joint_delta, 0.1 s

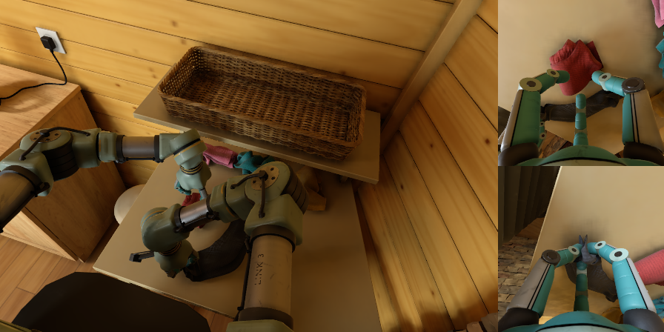R joints 87 -3 -126 105 95 -70 133, 351 35 45, 3 -6 -100, 100 0 3, 6, tips 0 -3 146, 10 11 147, -13 9 145. L joints 74 18 -88 84 -143 100 27, 557 66 111, 12 0 -99, 98 -14 12, 40, tips 0 28 146, 24 -14 146, -24 -14 146. Torso joints 393. Base. Camera 118 -174 874, 60 13 -79, 29 -95 7

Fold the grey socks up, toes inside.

R518543515529508500462537t500534472i462474459m536478465 L500500500500500500500500t500500500i501500500m500500500 B500500500
